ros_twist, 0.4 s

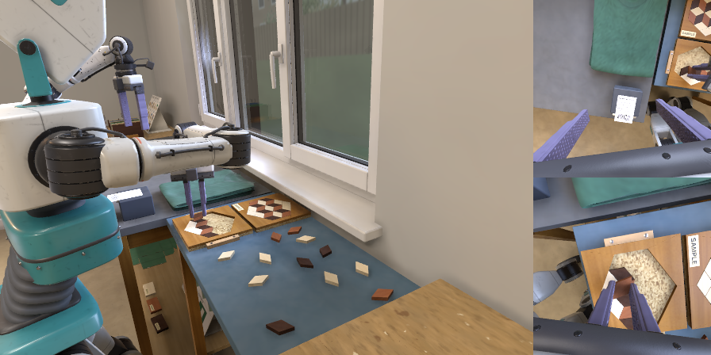R 420 48 54, -1 0 -100, 81 -58 -1, 28. L 400 347 316, 0 0 -100, 0 -100 0, 128. Base. Camera -97 -848 505, 64 69 -33, 72 -69 -6

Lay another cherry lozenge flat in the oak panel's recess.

right_twist: {linear: {x: 0.038, y: 0.098, z: -0.016}, angular: {x: 0.00, y: 0.00, z: -0.42}}
right_gripper: {position: 0.000}
left_twist: {linear: {x: 0.000, y: 0.000, z: 0.000}, angular: {x: 0.00, y: 0.00, z: 0.00}}
left_gripper: {position: 0.128}
cmd_vel: {linear: {x: 0.000, y: 0.000}, angular: {z: 0.000}}
